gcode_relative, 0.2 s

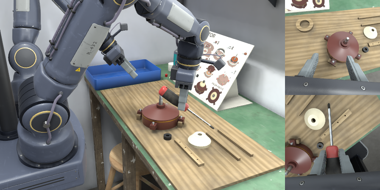R 457 -193 180, -5 7 -100, -64 -77 -2, 27. L 413 85 199, 60 -24 -76, -32 -95 5, 59. Base. Camera 9 -875 568, 38 83 -41, 91 -42 0

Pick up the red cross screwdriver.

T1 G91 G1 X-0.9 Y11.4 Z9.4 A0.9 B2.8 C-3.3 S0.0
T2 G91 G1 X-5.7 Y-47.1 Z13.6 A-0.5 B-3.2 C-6.4 S59.3
